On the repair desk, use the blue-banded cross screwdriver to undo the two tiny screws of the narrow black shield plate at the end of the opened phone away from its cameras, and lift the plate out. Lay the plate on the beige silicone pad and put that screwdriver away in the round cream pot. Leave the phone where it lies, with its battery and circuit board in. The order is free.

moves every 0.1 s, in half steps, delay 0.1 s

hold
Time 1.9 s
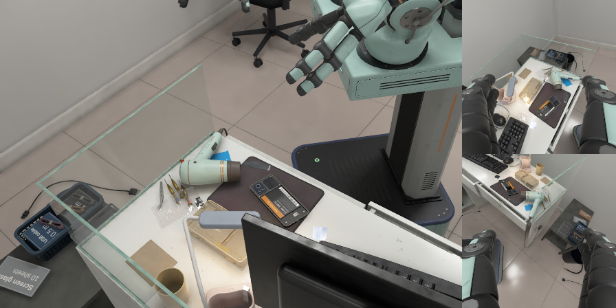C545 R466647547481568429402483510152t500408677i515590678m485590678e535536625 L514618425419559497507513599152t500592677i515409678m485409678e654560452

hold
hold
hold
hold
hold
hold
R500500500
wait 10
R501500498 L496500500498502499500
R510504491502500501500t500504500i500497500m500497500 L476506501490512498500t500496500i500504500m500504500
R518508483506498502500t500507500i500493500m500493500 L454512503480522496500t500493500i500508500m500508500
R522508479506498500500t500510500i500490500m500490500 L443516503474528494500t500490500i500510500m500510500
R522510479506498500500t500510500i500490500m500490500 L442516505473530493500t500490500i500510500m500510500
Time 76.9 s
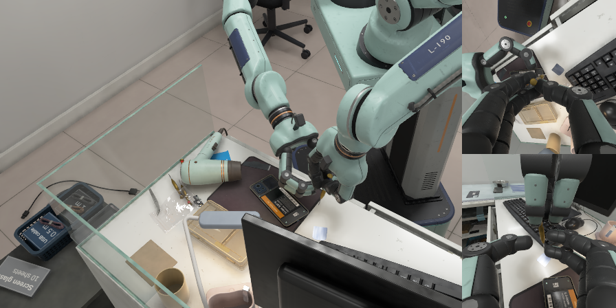C545 R524692407539536415409500459020t500478659i515521660m485520660e484641550 L525681400485593533538536415000t500504672i515486680m485493677e605567402

R466468573
R466468585502500501500
R472472586507502505500 L496500500498496499500
R482476572512504507500 L487504501497488497500
R489482560516506509500 L481506503496482494500
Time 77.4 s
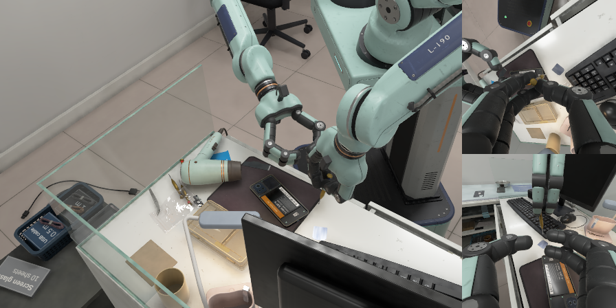C545 R515684428536539415408499461020t500478659i515521660m485520660e475623570 L524681400485594532540535416000t500503672i515486680m485493677e604567402

R489484558517508511500 L478508502494480493500
R490484563518510514500 L478506502494478493500
R490482567518510514500 L477506504494478493500
R488484568519508512500 L477508504494476493500
R487484570521510513500 L475508503495476491500
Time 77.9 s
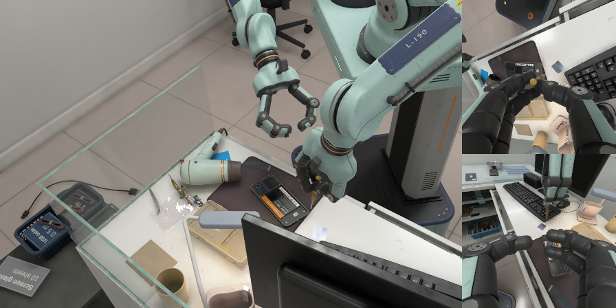C545 R512680444524555420405495468020t500478659i515521660m485520660e481589573 L518683400485596525558529424000t500503672i515486680m485493677e596563403

R487482575523510513500e566366496 L474508505493476491500
R488480577522510515500 L473508504493474491500
R485480585524512516500 L471510503492472493500
R485478591526514517500 L469510503491470490500e456496502
R483476595527514518500 L466512504491468490500e452498500
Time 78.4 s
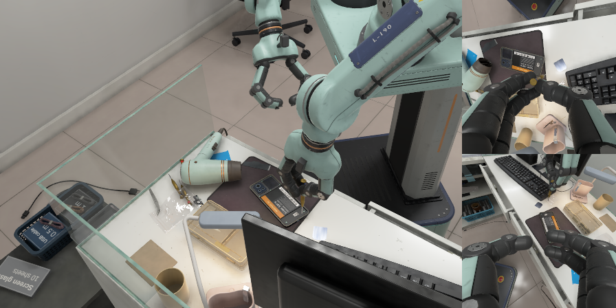C545 R508676463510569429404489476020t500478659i515521660m485520660e495563573 L512686401488598517575520437000t500503672i515486680m485493677e587561404

R485476597529514518500 L465512505491466490500
R483478595529514518500 L466512504491468490500
R486478589527512518500 L468510504493472491500
R487480581524512516500 L480506503496482494500
R487484575524512516500
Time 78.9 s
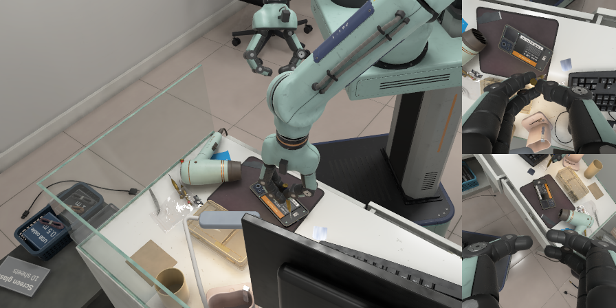C545 R504671488491584446404479484020t500478659i515521660m485520660e522539574 L503689401494600508591509459000t500503672i515486680m485493677e574561403

R489486571522510515500 L500498500498498499500
R488484566522510515500
R486486568521510513500
R489486560519510512500 L500500500
R494492536514506508500
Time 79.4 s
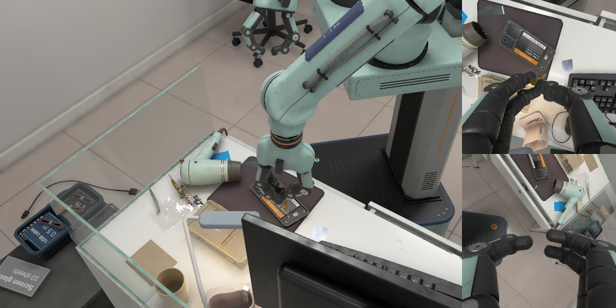C545 R500666509475590464406469489020t500478659i515521660m485520660e548529573 L502689401495600506592507463000t500503672i515486680m485493677e572561404

hold
R497502501
hold
Lt500503502i500509497m500501500
Lt500507503i500501500m500501500
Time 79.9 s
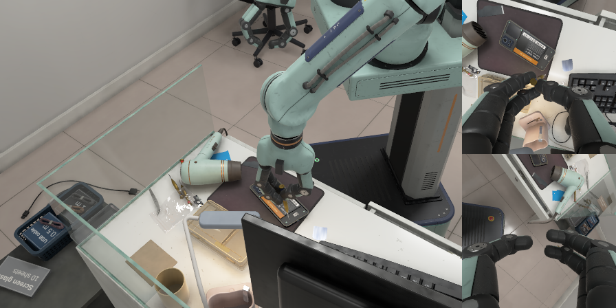C545 R499665512472591469406467489020t500478659i515521660m485520660e551528571 L502689401495600506592507462000t500504672i515486680m485493677e573561404

Lt500509504m500501500
R500500500 Lt500507503
Lt500503501
Lt500497499i500499500m500499500
Lt500494498i500499500
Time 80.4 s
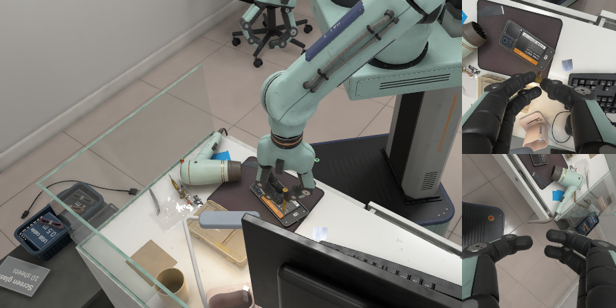C545 R499665512472591469406467489020t500478659i515521660m485520660e551528571 L502689401495600506592507462000t500513676i515486680m485494677e573561404

hold
Lt500493497i500501500
Lt500492496
Lt500491495
Lt500494496
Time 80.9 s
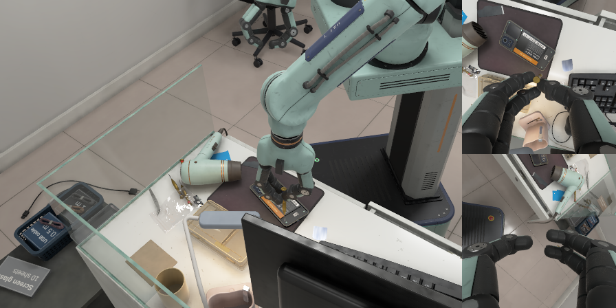C545 R499666512472591469406467489020t500478659i515521660m485520660e551528571 L502689401495600506592507462000t500506674i515484681m485493677e573561404

Lt500500499i500502499
Lt500503501
Lt500504503
hold
hold
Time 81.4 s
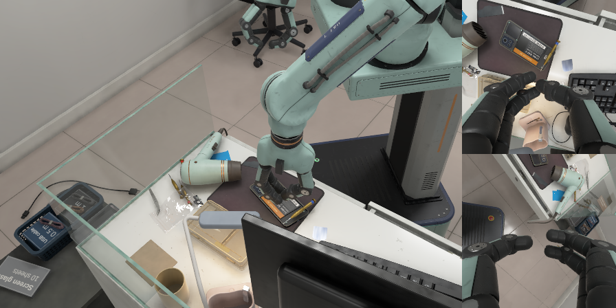C545 R499665512472591469406467489020t500478659i515521660m485520660e551528571 L502689401495600506592507462000t500506674i515486680m485492677e573561404

hold
hold
hold
hold
Lt500501500
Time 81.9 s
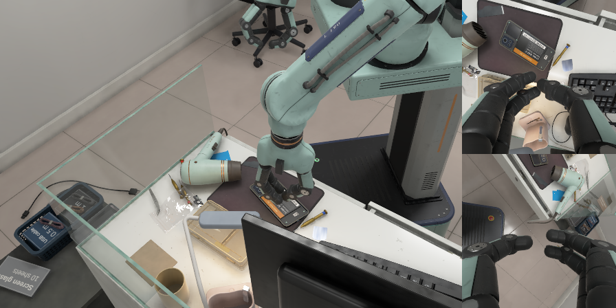C545 R499665512472591469406467489020t500478659i515521660m485520660e551528571 L502689401495600506592507462000t500507675i515486680m485492677e573561404

Lt500509504i500491503m500491504
Lt500532510i500474505m500478507
Lt500557510i500442503m500448508
Lt500568500i500436497m500427498
hold
Lt500528493i500474493
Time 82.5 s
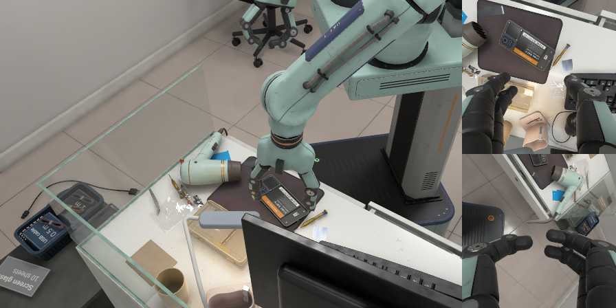C545 R499665512472591469406467489020t500478659i515521660m485520660e551528571 L502689401495600506592507462134t500578682i515420682m485423683e573561404

Lt500515494i500489496m500487495
Lt500509496m500495498
Lt500504497i500497497m500497497
Lt500502498i500506502m500507502
Lt500482507i500515505m500515505
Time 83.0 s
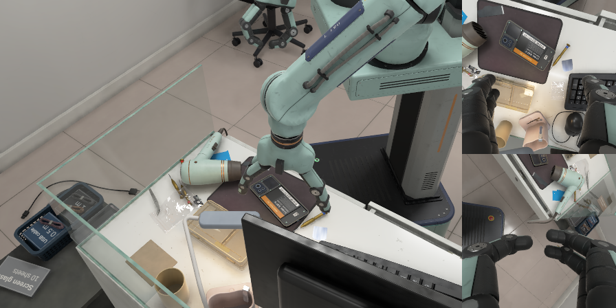C545 R499665512472591469406467489020t500478659i515521660m485520660e551528571 L502689401495600506592507462152t500592676i515411678m485411678e573561404

Lt500482507i500515505m500515505
Lt500482506i500515504m500515504
Lt500485504i500515503m500515503
Lt500488503i500515503m500515503
Lt500489502i500515502m500515502
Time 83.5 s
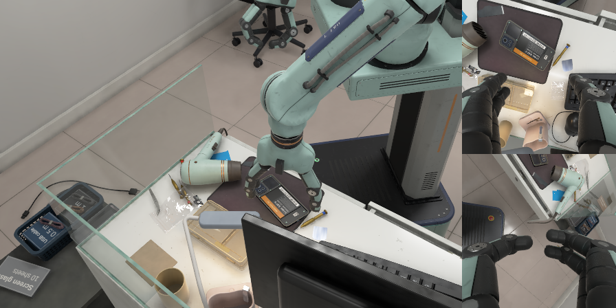C545 R499665512472591469406467489020t500478659i515521660m485520660e551528571 L502689401495600506592507462114t500569684i515432684m485433684e573561404

Li500515501m500515501
Lt500495500i500515501m500515501
Lt500495500i500514500m500514500
Lt500494499i500511499m500511499
Lt500493499
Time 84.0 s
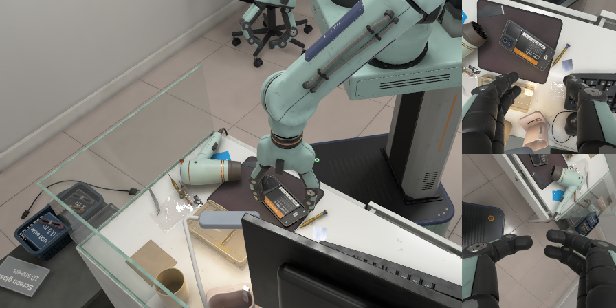C545 R499665512472591469406467489020t500478659i515521660m485520660e551528571 L502689401495600506592507462081t500558685i515454686m485455686e573561404

Lt500492499i500506499m500505499
L504504501500490500500t500515492i500466493m500466493
L507510503501470498500t500514492i500468493m500468493
L513516505501454496500t500509493i500477494m500477494
L513518505501450496500t500497497i500498497m500498497
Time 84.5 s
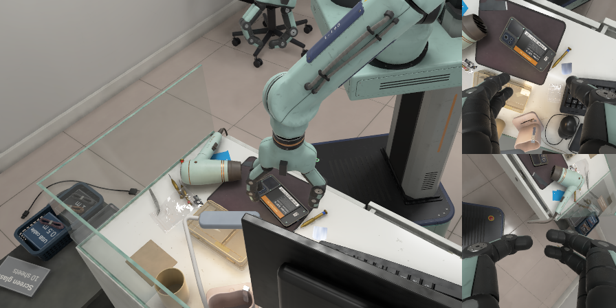C545 R499665512472591469406467489020t500478659i515521660m485520660e551528571 L503691402495600506597506476109t500565678i515432680m485433680e572561404

L516518504501448498500t500491499i500507499m500507499
L514516503501448498500t500490500i500509500m500510500e497498503
L514516503501448496500t500491500i500511500m500511500e496500500
L514518503501448496500t500497500i500511500m500511500e493500501
L514518503500448496500t500499500i500511500m500511500e490498503
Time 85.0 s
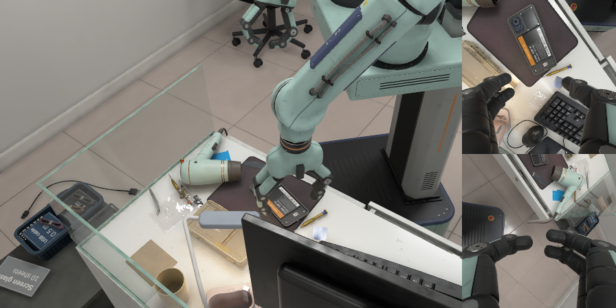C545 R499665512472591469406467489020t500478659i515521660m485520660e551528571 L508696403495600505596503528086t500553677i515444678m485444678e570560405

L515516506500448496500t500498500i500511498m500511497
L515516506501448498500t500496500i500512493m500512492
L513518505501448498500t500493496i500512488m500512487
L514518503501448496500t500491491i500511484m500511485
L516518504501448496500t500489487i500510489m500510490
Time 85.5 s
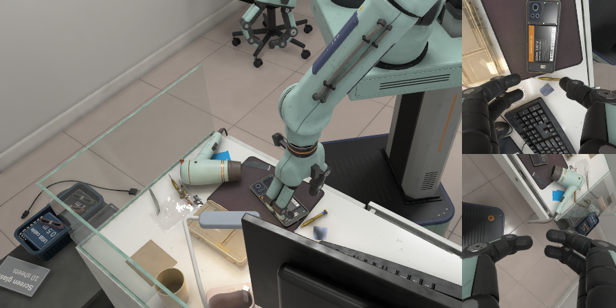C545 R499665512472591469406467489020t500478659i515521660m485520660e551528571 L511701404497600503573500569060t500546673i515463666m485463665e567560406

L516518504501448498500t500489486i500509494m500509495e492502499
L515516506499448497500t500490490i500510498m500510498e492502499
L515516506499448497500t500493495i500510499m500510499
L516518504499448497500t500495499i500511500m500511500
L517518505501448498500t500496500i500505500m500505500
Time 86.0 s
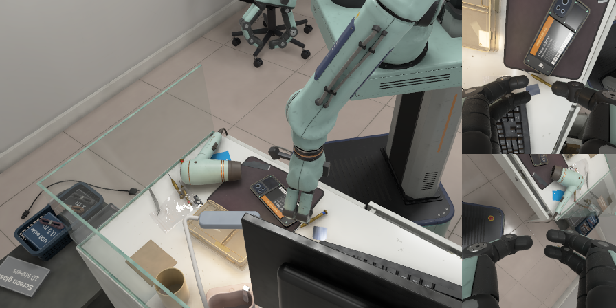C545 R499666512472591469406467489020t500478659i515521660m485520660e551528571 L515705405498600502537499593033t500532658i515476660m485476660e565560406

L517516505501448498500t500494500i500505500m500505500
L517516505498448499500t500492500i500504500m500503500
L517518507498448499500t500490500
L517518507499448497500t500498499i500503499m500503499e487504499
L516516504499448497500t500501500i500501500m500501500e490506498
